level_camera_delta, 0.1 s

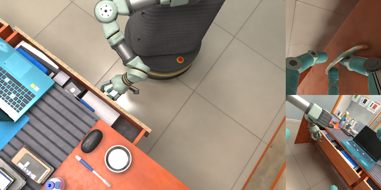R -159 920 1054, 12 12 -99, -99 2 -11, 142, tips 0 -82 147, 71 41 147, -71 41 147. L -54 1292 421, -60 78 -16, 28 1 -96, 21, tips 0 16 147, 17 -10 146, -17 -10 147. Camera 1321, 9 95 30, 100 -9 0

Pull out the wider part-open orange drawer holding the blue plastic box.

R500500500 L500501500500500500495t500494500i496502500m499499500
